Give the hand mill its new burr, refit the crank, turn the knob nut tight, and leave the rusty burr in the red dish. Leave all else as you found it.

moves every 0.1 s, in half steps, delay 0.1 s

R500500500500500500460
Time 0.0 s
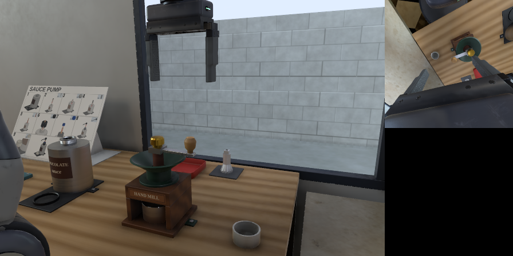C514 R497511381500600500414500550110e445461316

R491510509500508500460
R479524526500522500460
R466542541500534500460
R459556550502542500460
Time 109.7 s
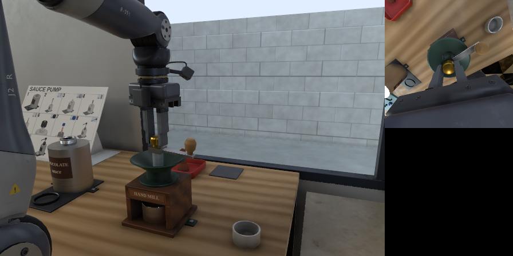C514 R482546399500600500577500437028e449462325

R500498500500568500500
R500498500500598500500
R500498498500608500500
R500498498502610500500
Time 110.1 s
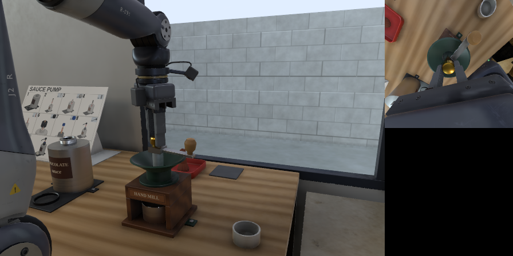C514 R482546399500600500544500410028e449462326

R500498498500608500500
R500498498502606500500
R500498496502608500500
R500498496502610502500
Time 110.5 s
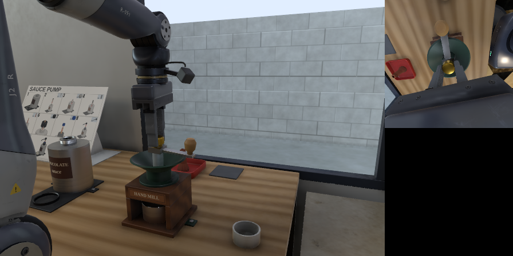C514 R482546400500600500464500407028e449462326

R500498496500608500500
R500498496500610500500
R501498494500610500500
R499498494500608500500
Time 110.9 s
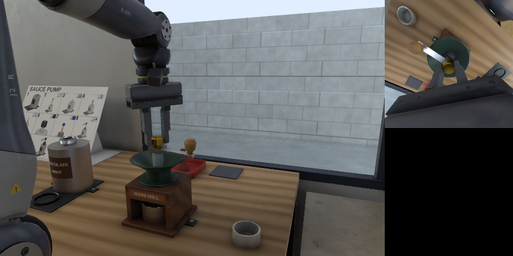C514 R482546400500600500407500463028e449462326

R499498494500608502500
R499498494500610502500
R499500494500610502500
R497500494500606502500
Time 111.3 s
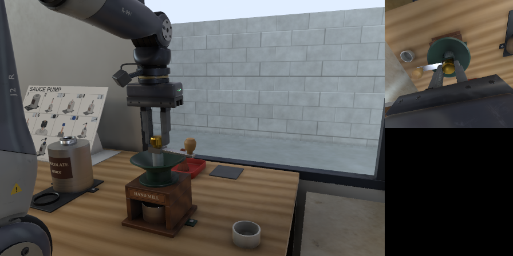C514 R482546400500600500410500544028e449462326

R496500496502610502500
R496500496502608502500
R496500496502608502500
R496500496502610502500
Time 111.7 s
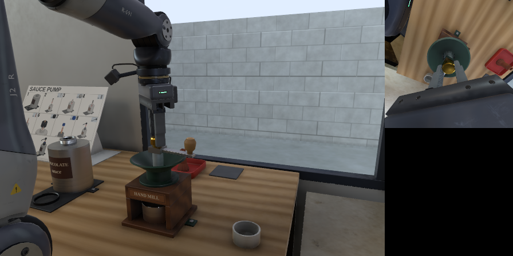C514 R482546400500600500470500595028e449462326

R496500498502608502500
R496500498502610502500
R496500498502610500500
R496500500502608500500
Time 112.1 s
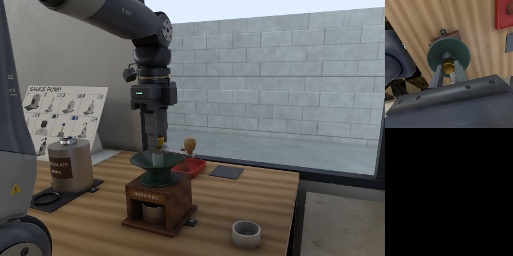C514 R482546399500600500550500587028e449462326

R496500500502608500500
R496500500502608500500
R498500500502610500500
R498500500502586500500
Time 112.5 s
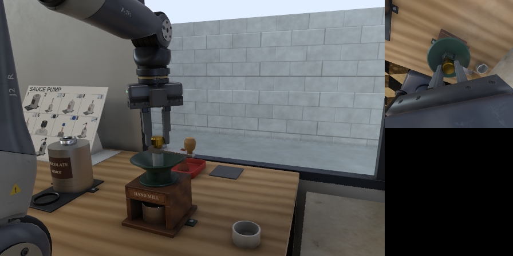C514 R482546399500600499597500523028e449462326

R498500500502540500500
hold
hold
R498500500502500500510
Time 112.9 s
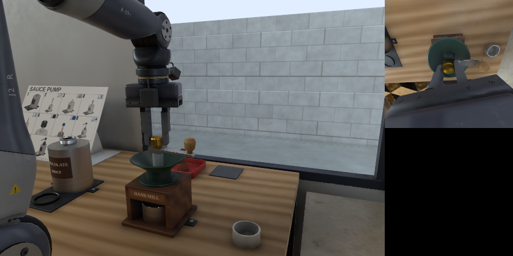C514 R482546399500600500599500484028e449462326

R498500500502500500509
hold
R500498500500498500500
R502498500500492500500
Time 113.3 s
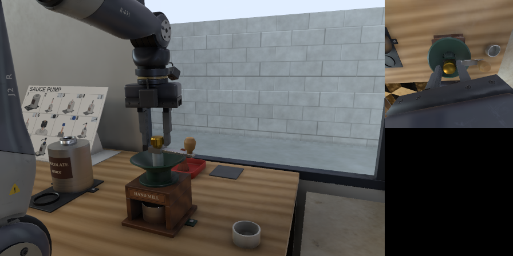C514 R481546399500600500599500484037e449462325

R502500498500456500500
R500500498500418500500
R500500498500400500500
R500498498500396500500
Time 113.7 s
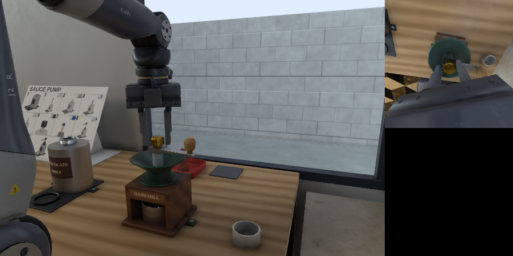C514 R482546399500600500599500516037e449462326

R500498498500396500500
R500498500500396500500
R500500500500398498500
R500500500500396498500
